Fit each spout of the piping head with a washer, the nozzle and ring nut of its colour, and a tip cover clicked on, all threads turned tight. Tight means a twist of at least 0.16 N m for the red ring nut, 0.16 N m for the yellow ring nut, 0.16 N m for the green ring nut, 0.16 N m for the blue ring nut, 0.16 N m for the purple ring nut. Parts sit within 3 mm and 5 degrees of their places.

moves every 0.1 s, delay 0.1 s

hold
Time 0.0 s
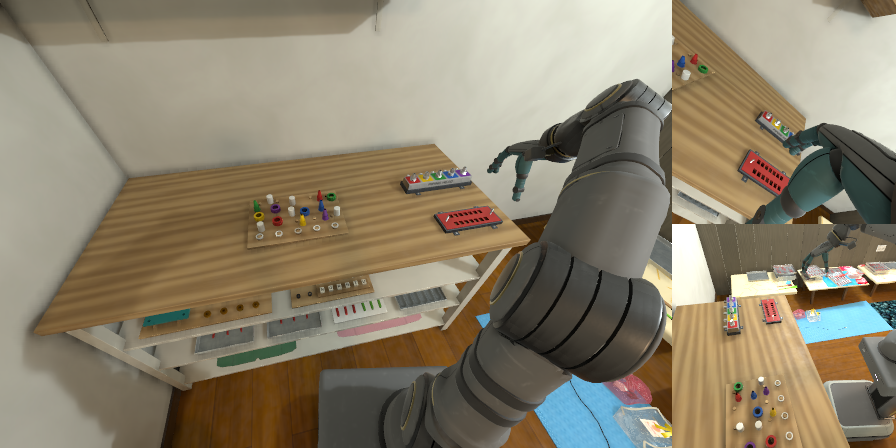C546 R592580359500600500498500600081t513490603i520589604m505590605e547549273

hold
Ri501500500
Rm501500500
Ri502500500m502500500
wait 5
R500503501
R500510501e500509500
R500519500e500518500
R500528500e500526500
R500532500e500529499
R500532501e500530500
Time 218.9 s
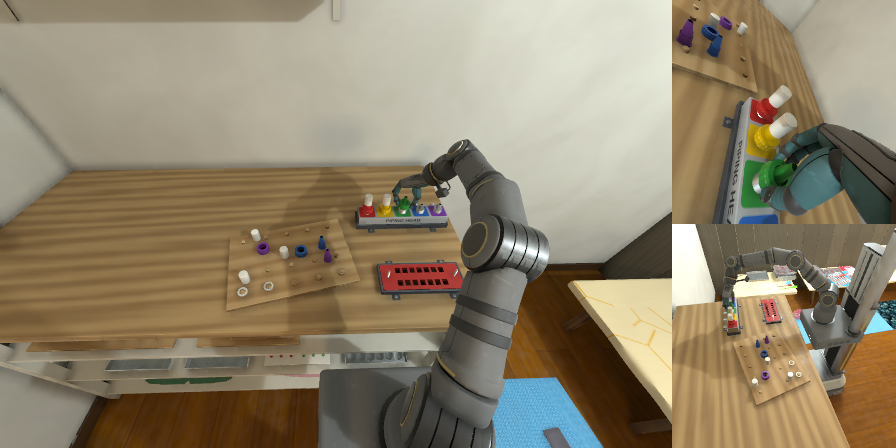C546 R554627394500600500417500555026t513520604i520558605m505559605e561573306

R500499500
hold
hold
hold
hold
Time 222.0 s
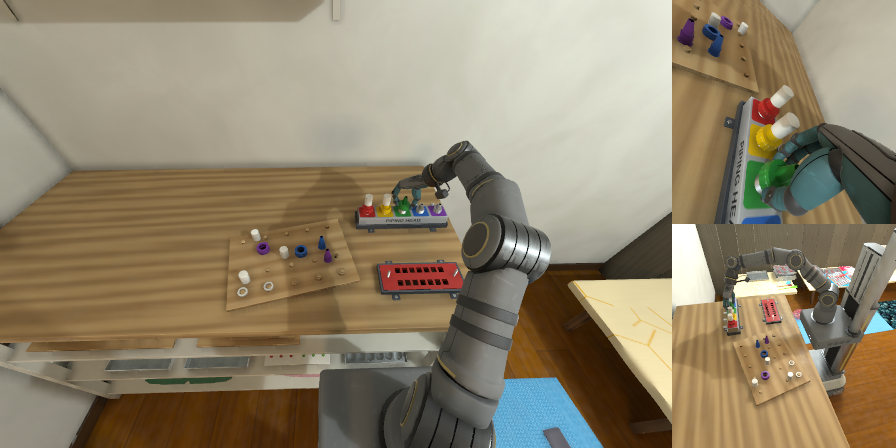C546 R553627393500600500417500555026t512520604i521558605m505559605e561572305

hold
R500500501
Rt503524492
hold
hold
R500500500
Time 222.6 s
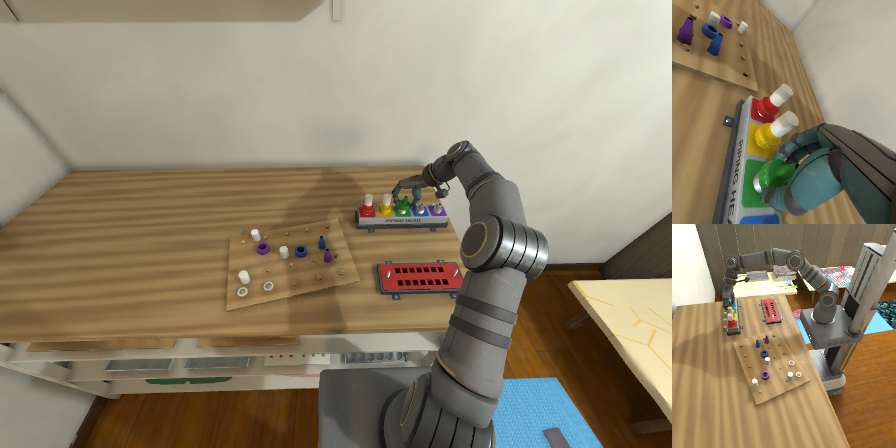C546 R554627394500600500416500555026t512520604i521558605m505559605e561573306

R500502500
R500504500
R500506500
R500506500
hold
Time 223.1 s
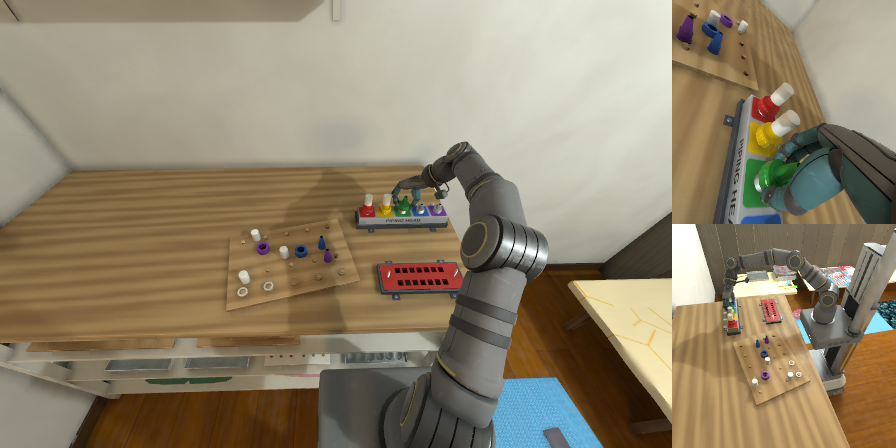C546 R553628394500600500417500555026t513520604i521558605m505559605e561573306

R501502500
hold
hold
R501502500500508500500t503523493
R501502501500517500500t503522494i498489498
R500502501500535500500t502521494i498490498
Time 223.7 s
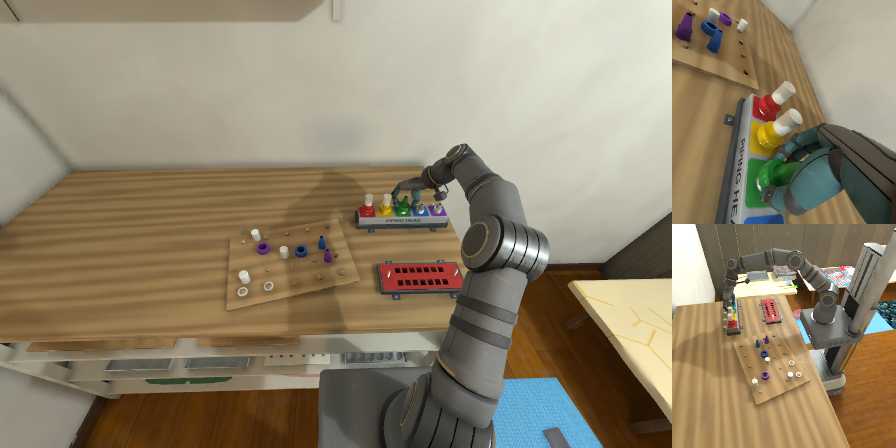C546 R553629394500600500418500557026t513520604i521558605m505559605e561573306

R500502501500550499500t502520494m500490496
R501502500500562499500
R501502500500568500500i498491498
R501502500500570500500
R501502500500571500500t501520495
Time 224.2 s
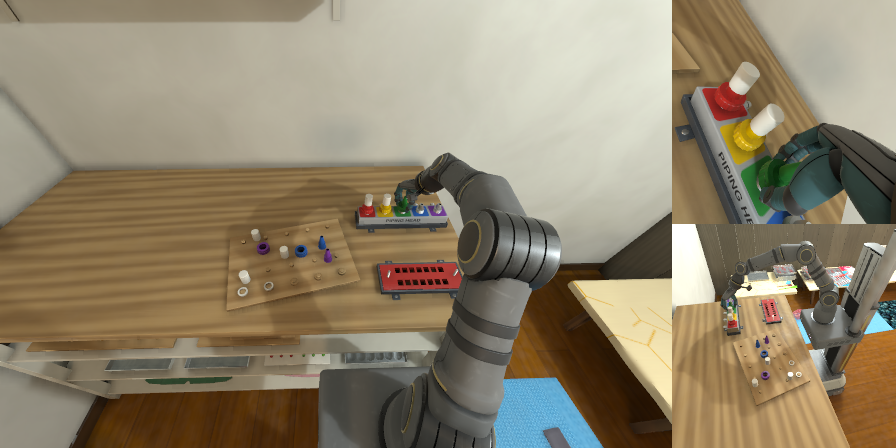C546 R553629394501600499481501598027t513519604i520558605m506559604e548560296

R501502500501571500500
R501502500502571500500t501519495m499491498
R502501500502571499500t502519495
R502501500501571498500
R502501500501572498500
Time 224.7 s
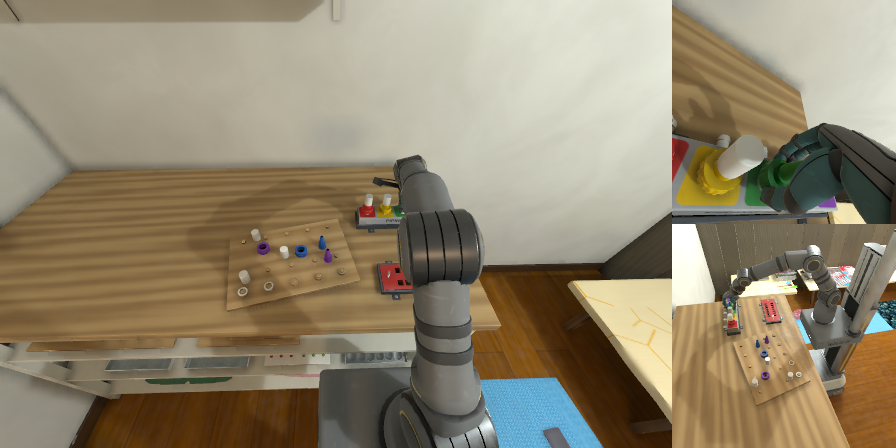C546 R553629394498600499559502580027t513519604i520558605m505559604e531560297

R501501500500571497500
R501501500500570498500
R501501500500566498500t501517496i499493498m500493498
R500501499500550499500t500507499i500497499m500497499
R500501499500529499500t501500500i500501500m500501500
